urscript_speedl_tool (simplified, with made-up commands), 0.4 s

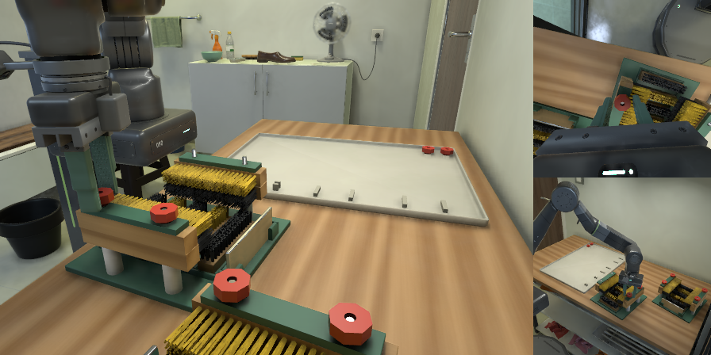R -199 179 394, 0 100 0, 2 0 100, 38. Base. Camera 301, 0 38 92, 100 1 0

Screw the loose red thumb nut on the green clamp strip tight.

speedl(in_tool([0.001, 0.001, 0.001, -0.01, 0.01, -1.97]), a=5)
rq_move(168)
set_base([0.000, 0.000, 0.000])
